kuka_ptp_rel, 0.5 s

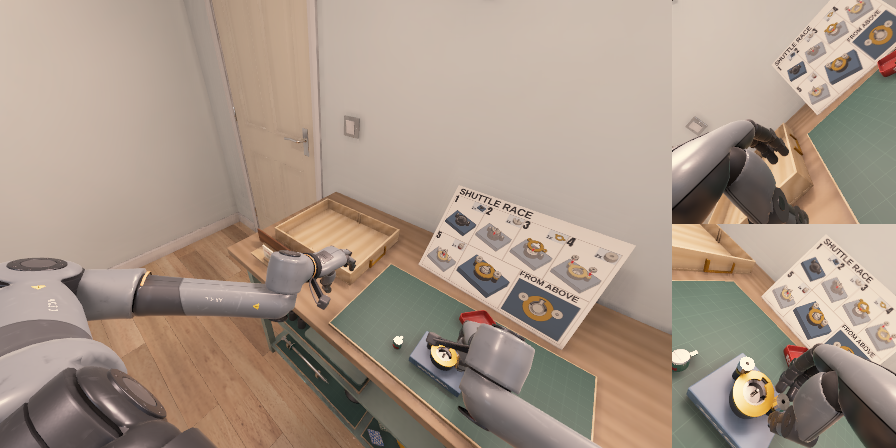R joints 45 46 -71 119 20 -81 84, 520 -53 874, -1 -1 -100, 100 -2 -1, 24, tips 17 27 123, 25 67 124, 6 66 124, -13 42 58. L joints 10 84 -42 125 2 -36 74, 550 280 926, 34 4 -94, -92 21 -33, 69, tips 16 -4 124, 27 -89 125, 6 -89 125, -13 -40 67. Torso joints 669. Camera 126 44 1441, 71 41 -57, 50 -87 0

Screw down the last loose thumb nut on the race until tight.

R: PTP_REL {A1 4.88, A2 11.18, A3 -2.37, A4 0.96, A5 17.55, A6 28.74, A7 -35.60}
R: GRIP(30.2)
R: SET_index({index_x -0.4, index_y 1.1, index_z 0.1})
R: SET_ring({ring_x 0.2, ring_y -0.6, ring_z 4.4})
L: PTP_REL {A1 0.16, A2 0.22, A3 0.03, A4 0.15, A5 0.34, A6 -0.06, A7 -0.07}
L: GRIP(69.2)
SET_torso({t1 -1.7})
